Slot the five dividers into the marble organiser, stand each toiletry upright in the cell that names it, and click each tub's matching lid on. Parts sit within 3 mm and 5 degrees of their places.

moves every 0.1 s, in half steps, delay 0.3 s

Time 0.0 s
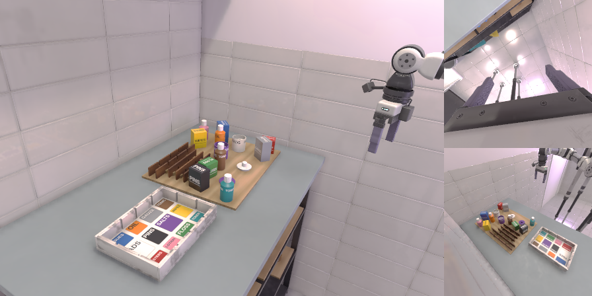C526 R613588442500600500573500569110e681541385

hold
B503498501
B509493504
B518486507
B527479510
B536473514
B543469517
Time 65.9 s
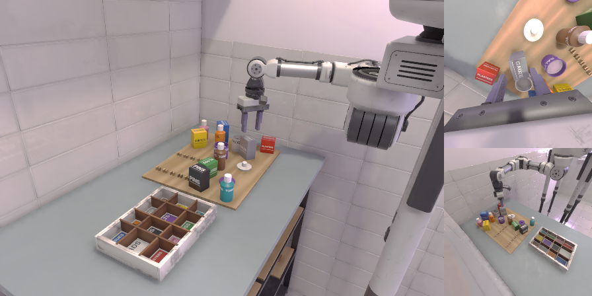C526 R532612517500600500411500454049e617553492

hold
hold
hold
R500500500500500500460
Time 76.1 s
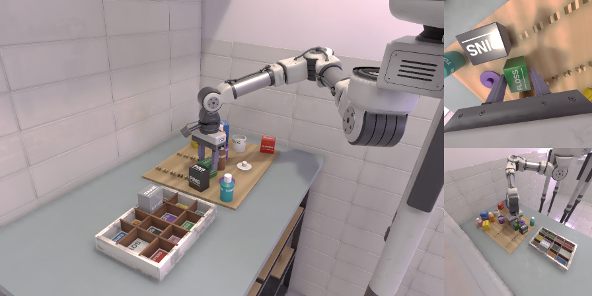C526 R494630478501600501426500567042e576544497

R500500500500500500490
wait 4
R499470498
R498440497500498500500
R497416488500496500500e509454492
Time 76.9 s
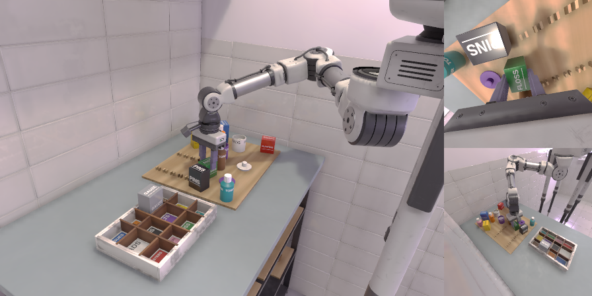C526 R494630478501600501426500567038e576544497

R497406474500496500500e503448489
R494406457500494500500e495450487
R493418439499492498500e486456487
R489434421499492498500e472468488
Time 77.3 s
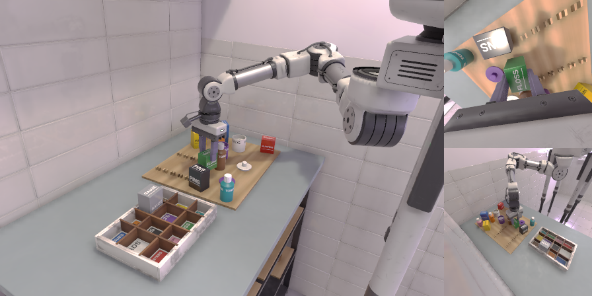C526 R493619477500600501425500566038e577539496

R487450408500492500500e460500495
R485468402498490501500
R485482398497490499500
R486492395499490498500
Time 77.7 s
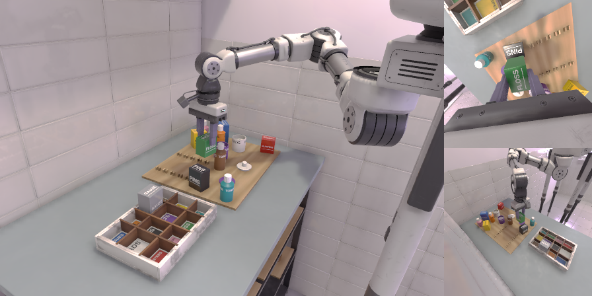C526 R492602465501600501422500563038e575529494

R485500393500490500500e427490477
R484510396500490500500e426492476
R485518398498492501500e420500470
R484532401498492501500e419508468
